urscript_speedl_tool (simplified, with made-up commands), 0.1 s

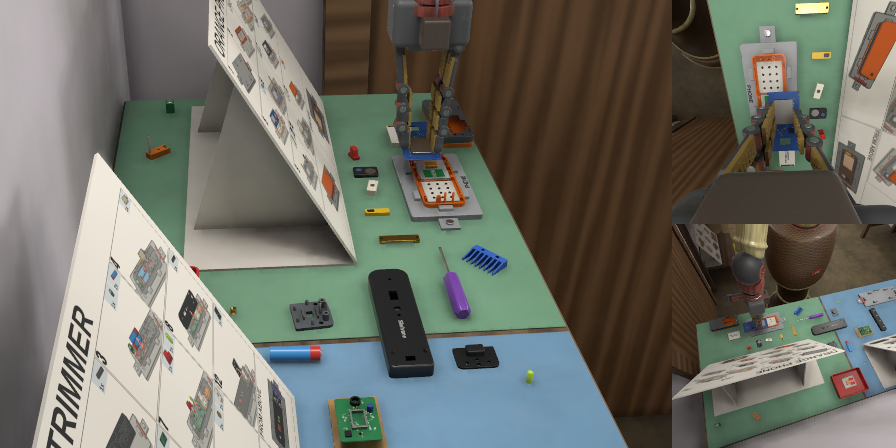R 118 546 1089, 0 100 1, -99 0 -11, 25. Base. Camera 1418, 1 53 85, 100 -2 0

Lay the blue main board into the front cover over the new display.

speedl(in_tool([0.110, -0.050, 0.057, 0.00, 0.00, 0.00]), a=5)
rq_move(225)
set_base([0.000, 0.000, 0.00])
